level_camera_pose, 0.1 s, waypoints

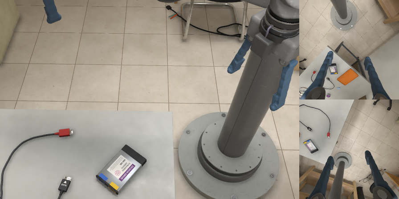R -258 490 655, 0 100 0, -58 0 82, 108. L 230 525 431, 0 100 0, 58 0 -81, 108. Camera 800, 1 80 59, 100 -1 0
R435623414500600500442500582108 L557631358500600500558500419108

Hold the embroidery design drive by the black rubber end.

R435623414500600500442500582044 L552635357496600497576500435098
